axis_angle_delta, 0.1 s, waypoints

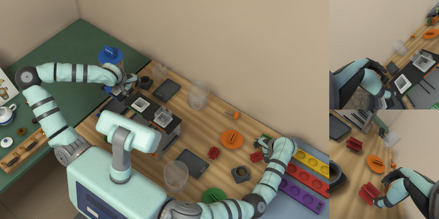R 651 -297 74, 0 0 -100, 51 86 0, 42, tips 13 12 104, 18 67 105, 3 67 105. L 458 261 310, 1 0 -100, -100 7 -1, 47, tips 12 -10 105, 18 -69 106, 3 -69 105. Base. Camera -250 -419 1478, 48 35 -80, 58 -81 -1

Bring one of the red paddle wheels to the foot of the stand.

right position: 0.0 0.0 0.0; gripper: 4.3; thumb: 0.0 -0.1 0.0; index: 0.0 0.0 0.0; middle: 0.0 0.1 0.0
left position: 0.0 0.0 0.0; rotation: 0.75 -0.66 0.04 0.6; gripper: 4.6; thumb: 0.0 0.0 0.0; index: 0.0 0.0 0.0; middle: 0.0 0.0 0.0
base: 0.0 0.0 0.0
